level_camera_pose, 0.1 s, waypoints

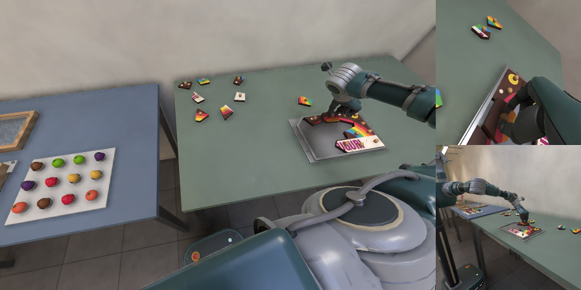R 471 516 466, 0 100 2, 98 0 21, 3, tips 15 33 124, 16 58 125, 7 44 65, -10 42 57, -21 41 52. Base. Head -22 58. Camera 571, 0 85 52, 100 0 0
R618629367500600502598500521003t500500500i500500500m500500500r500500500l500500500 B500500500 E500500

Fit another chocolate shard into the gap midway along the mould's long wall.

R618630367500600502598500521000t501508498i501493498r501499501l501499501
